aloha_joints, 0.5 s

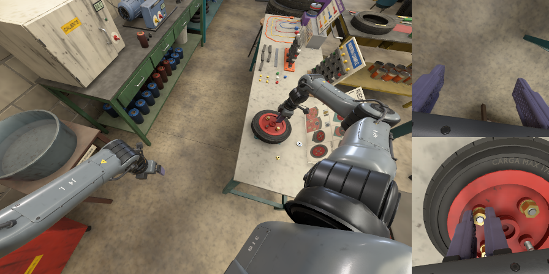R joints -37 73 27 64 -74 -7 26, 225 -745 95, 1 0 -100, -46 89 0, 16. L joints 103 2 -130 85 -49 17 -50, 502 17 161, 0 -4 -100, -71 -71 3, 94. Torso joints 504. Base. Camera 205 -46 819, 33 -34 -88, -72 -69 0
[1.803, 0.037, -2.277, 1.485, -0.852, 0.291, -0.881, 1.00, -0.654, 1.277, 0.474, 1.114, -1.285, -0.116, 0.457, 0.17, 0.504, 0.000, 0.000, 0.000]

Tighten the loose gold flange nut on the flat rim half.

[1.804, 0.038, -2.276, 1.488, -0.852, 0.290, -0.879, 1.00, -0.639, 1.266, 0.481, 1.103, -1.302, -0.132, 1.603, 0.00, 0.504, 0.000, 0.000, 0.000]
